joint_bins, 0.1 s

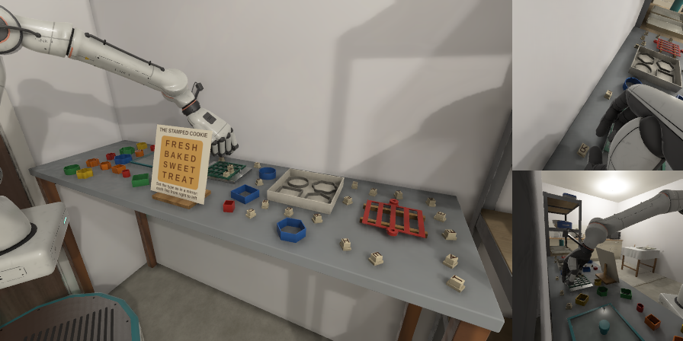R joints -10 18 98 -35 44 72, 726 99 864, 15 36 -92, 64 -74 -19, 8, tips 24 45 155, 25 88 157, 9 62 105, -14 57 94, -30 56 84. Torso joints 355. Base. Camera 434 -803 1189, 41 82 -39, 89 -45 -2

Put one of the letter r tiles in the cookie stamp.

127 130 127 127 128 130 15 128 128 128 128 128 128 128 128 128 128 128 128 128 128 128 128 128 128 128
